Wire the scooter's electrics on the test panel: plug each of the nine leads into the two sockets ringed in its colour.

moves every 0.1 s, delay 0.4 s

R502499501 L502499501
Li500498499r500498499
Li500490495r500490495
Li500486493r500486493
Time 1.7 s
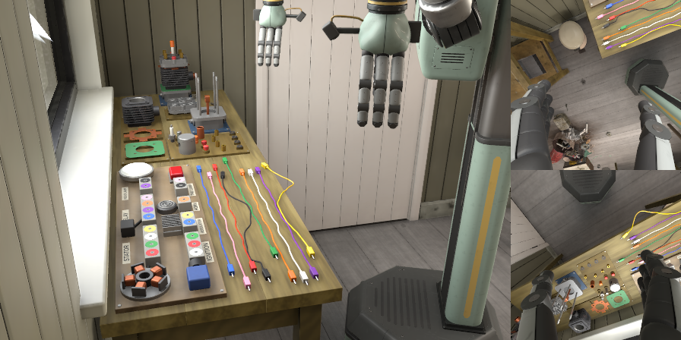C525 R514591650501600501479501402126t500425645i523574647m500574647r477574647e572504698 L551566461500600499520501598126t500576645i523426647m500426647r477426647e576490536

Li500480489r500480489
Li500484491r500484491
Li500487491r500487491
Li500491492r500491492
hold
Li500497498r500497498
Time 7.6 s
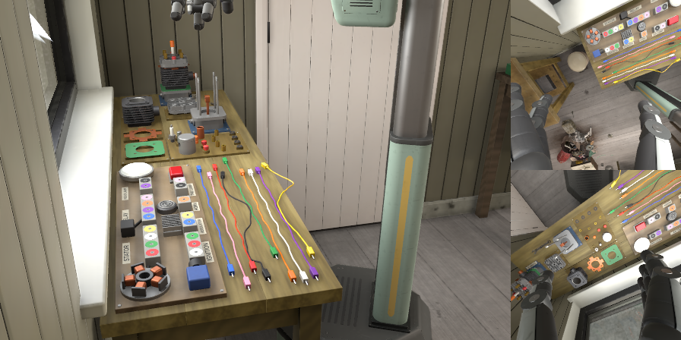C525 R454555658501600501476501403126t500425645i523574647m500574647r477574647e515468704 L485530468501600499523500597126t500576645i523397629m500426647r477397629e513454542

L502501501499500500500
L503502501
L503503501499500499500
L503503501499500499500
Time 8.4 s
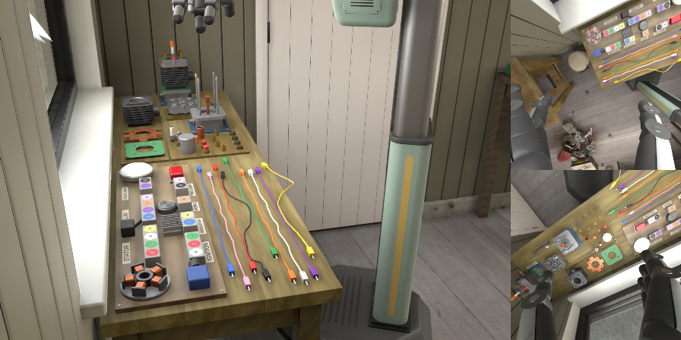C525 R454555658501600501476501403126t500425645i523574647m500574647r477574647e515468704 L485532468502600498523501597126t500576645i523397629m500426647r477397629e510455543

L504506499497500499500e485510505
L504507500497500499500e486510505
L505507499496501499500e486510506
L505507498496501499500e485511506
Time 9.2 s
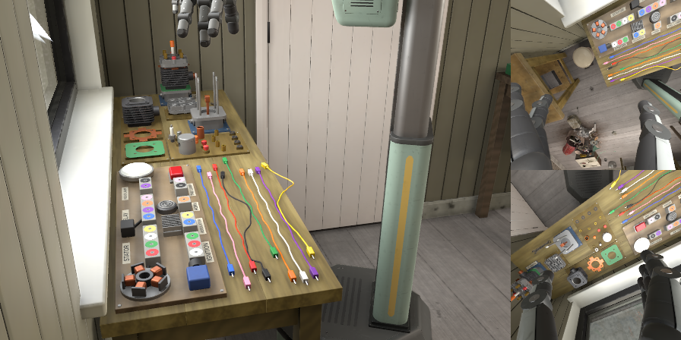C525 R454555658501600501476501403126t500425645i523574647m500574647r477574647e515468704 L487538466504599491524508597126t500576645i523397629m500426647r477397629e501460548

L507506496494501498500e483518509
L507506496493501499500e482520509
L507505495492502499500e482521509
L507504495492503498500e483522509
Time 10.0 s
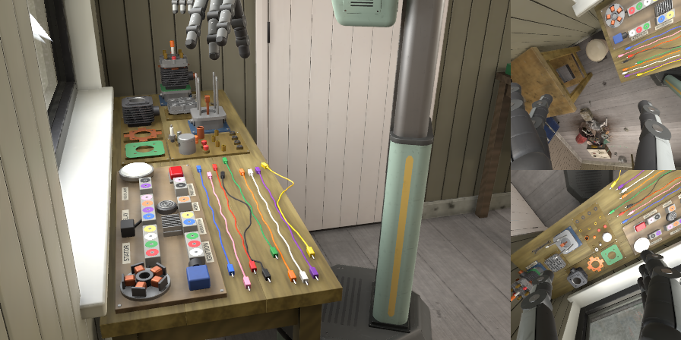C525 R454555658501600501476501403126t500425645i523574647m500574647r477574647e515467704 L491544462508596474528523593126t500576645i523397629m500426647r477397629e487473555

L506496494489505497500e485533512
L505495494488506496500e487534511
L503494495488507496500e488535512
L502492496488508496500e490538510
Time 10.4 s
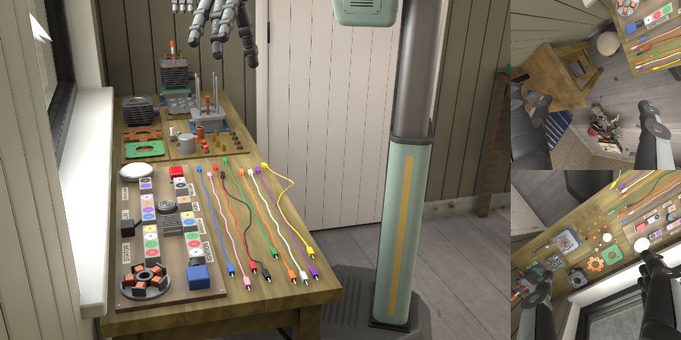C525 R454555658501600501476501403126t500425645i523574647m500574647r477574647e515467704 L493545458510591461534534588126t500576645i523397629m500426647r477397629e480484560

L501491496487509496500e491542511
L499490497486510495500e493544512
Re498502497 L496488499486511495500e496543512
L494488501486512494500e499544510
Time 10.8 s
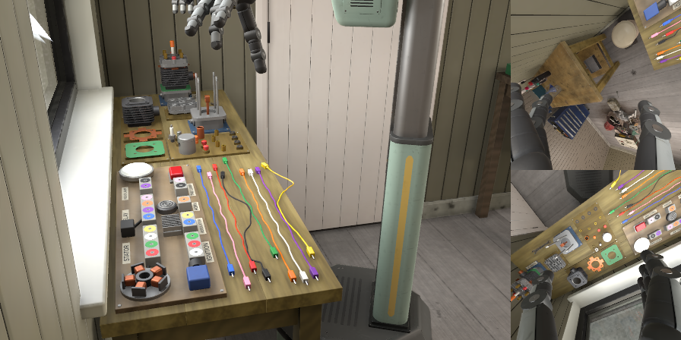C525 R454555658501600501476501403126t500425645i523574647m500574647r477574647e515468704 L494543455510583445544546577126t500576645i523397629m500426647r477397629e474499565

L492488504486513494500e501546511
L489487506486514493500e504547510
L487487508485515492500e508549508
L484488511485516492500e511549509
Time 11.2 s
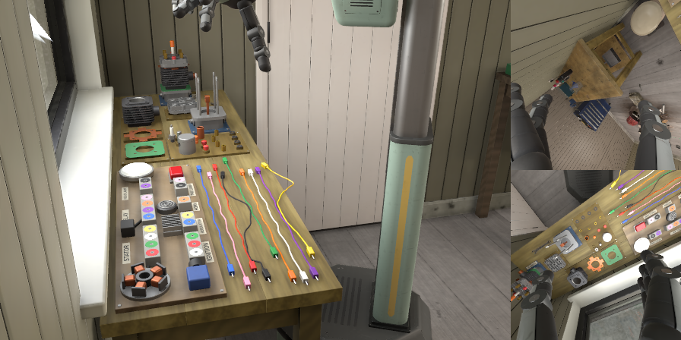C525 R454555658501600501476501403126t500425645i523574647m500574647r477574647e515468704 L493539453506569428558556559126t500576645i523397629m500426647r477397629e471516569

L482491515486518492500e514550508
L480492518486518491500e517548508
L478492520485519490500e521549507
L478492521484519489500e525548505
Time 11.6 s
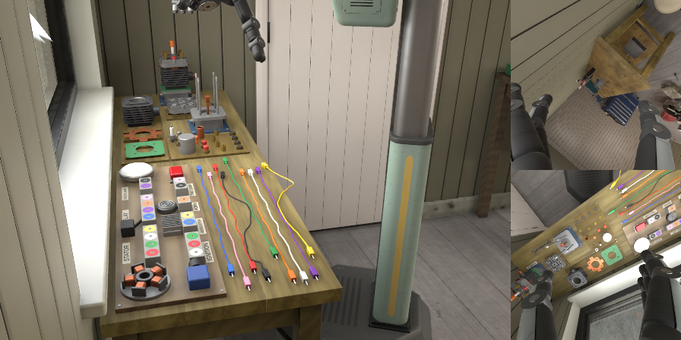C525 R454555658501600501476501403126t500425645i523574647m500574647r477574647e515468704 L487533455496552415574559532126t500576645i523397629m500426647r477397629e473536573

L478492521483520487500e529547503
L478491520482520485500e532545500
L476491519480519483500e536543497
L474492520479519481500e539542495
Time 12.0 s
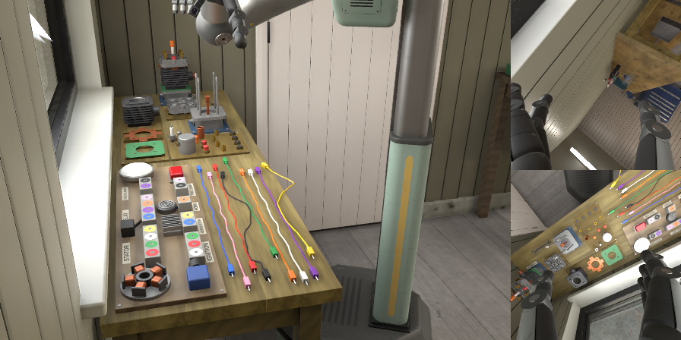C525 R454555658501600501476501403126t500425645i523574647m500574647r477574647e515468704 L477530462478535409586551498126t500576645i523397629m500426647r477397629e480557576

L472494523478520480500e542538492
L469499526478521478500e545535490
L466508530479521475500e547532488
L467518534480521474500e549527487
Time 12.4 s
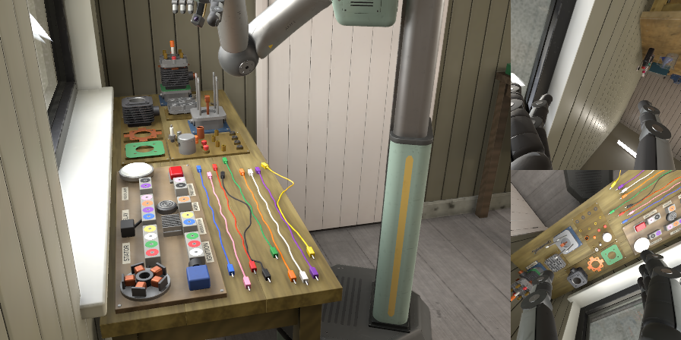C525 R454555658501600501476501403126t500425645i523574647m500574647r477574647e514468704 L466527471457518412589525462126t500576645i523397629m500426647r477397629e493576576

L470531538482522472500e550524488
L476543541484521470500e549519488
L482552542484520468500e548514488
L490558540484520467500e546510486
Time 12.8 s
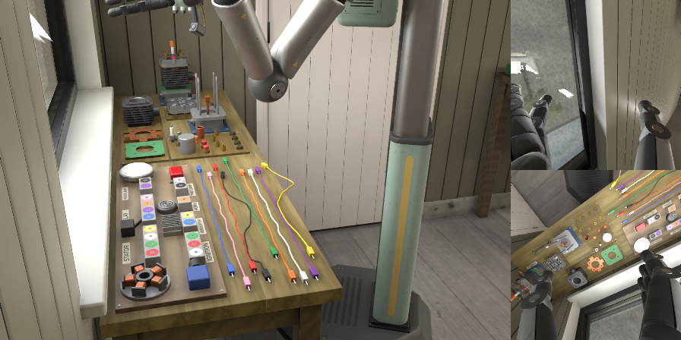C525 R454555658501600501476501403126t500425645i523574647m500574647r477574647e515468704 L451528482436510424574480436126t500576645i523397629m500426647r477397629e512590571

L497559538483520466500e544505481
L502555536480521466500e538499475
L503545534475522467500e530492467
L501535532470524468500e521485458
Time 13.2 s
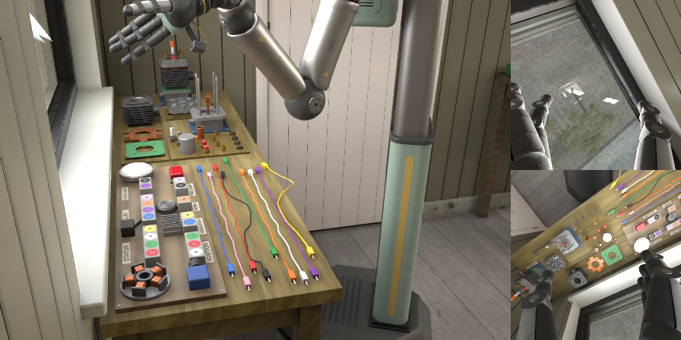C525 R454555658501600501476501403126t500425645i523574647m500574647r477574647e514468704 L440547499423526441533438429126t500576645i523397629m500426647r477397629e534599564

L498523529468525472500e509479454
L497515524469525476500e500476456
L498513521470524478500e496474461
L501515519470523479500e494470462
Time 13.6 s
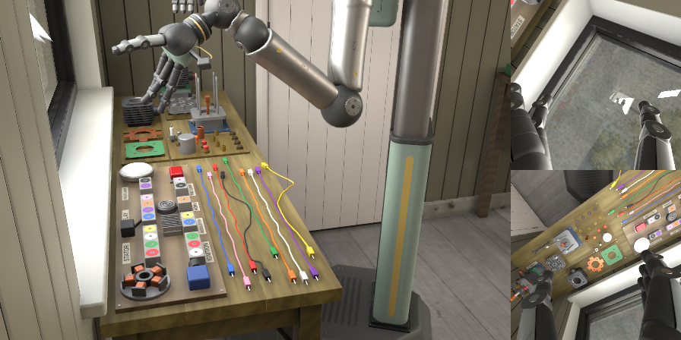C525 R454555658501600501476501403126t500425645i523574647m500574647r477574647e514468704 L440571514427549452476416451126t500576645i523397629m500426647r477397629e554598550

L505517515471522479500e492468464
R502499501 L509519510471521478500e491468468
L513521505471520478500e490464471
L516522501471520478500e488463473
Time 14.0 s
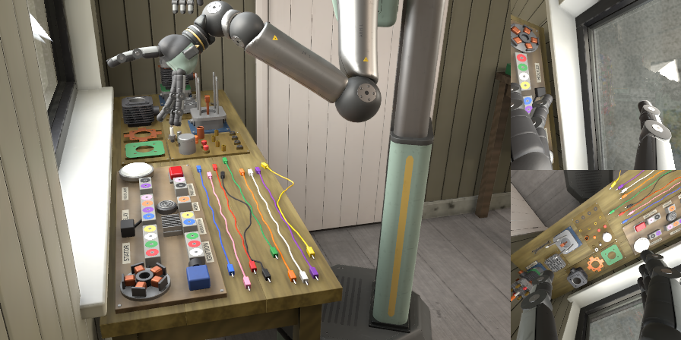C525 R454555658501600501476501403126t500425645i523574647m500574647r477574647e514468704 L440580525430554453436424508126t500576645i523397629m500426647r477397629e557585529

L518520498472519478500e485463477
L519520497473519478500e483463481
L519519497475519479500e479462485
L518520501479517481500e476467489
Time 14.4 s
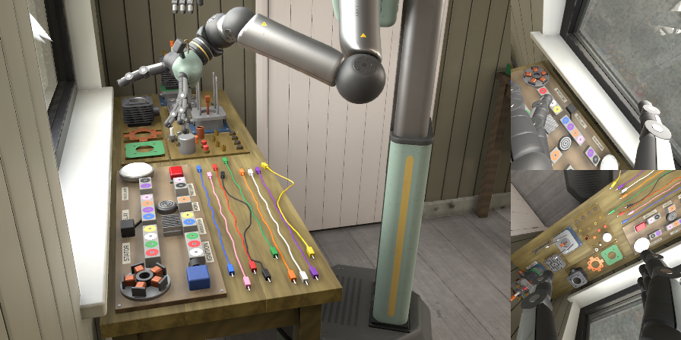C525 R454555658501600501476501403126t500425645i523574647m500574647r477574647e514468704 L443589529432555451428462558126t500576645i523397629m500426647r477397629e554569512

L515519508487513486500e476475495
L512517514497509491500e479483500
L509515519503505495500e483491501
L508514521507502497500e485495503
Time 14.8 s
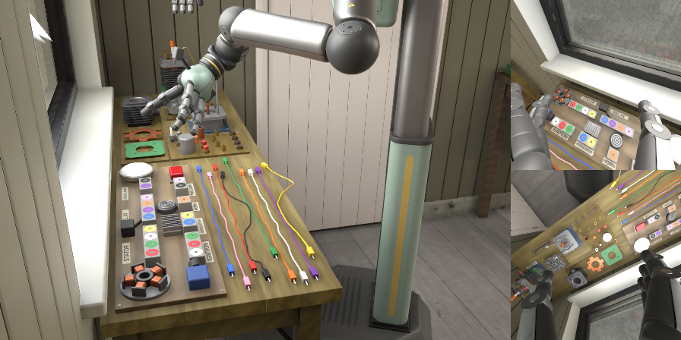C525 R454555658501600501476501403126t500425645i523574647m500574647r477574647e514468704 L451598528435555448445513582126t500576645i523397629m500426647r477397629e546551503

L507512522509500498500e485496503
L507511520509500498500e488494503
L508510518508499498500e487495502
L509509516508499498500e490494502
